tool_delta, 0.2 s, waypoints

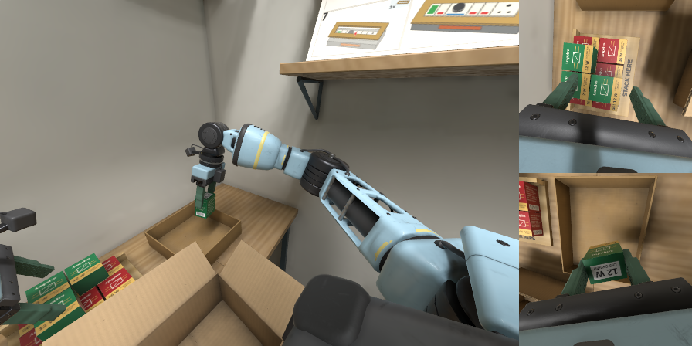R -174 317 457, -24 96 -11, 24 17 95, 53. L -379 323 185, 7 91 41, 76 22 -61, 84. Base. Camera 469, 0 44 90, 100 0 0

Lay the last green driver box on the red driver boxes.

R478478493511502488490 L506498491496512512500 B500500500
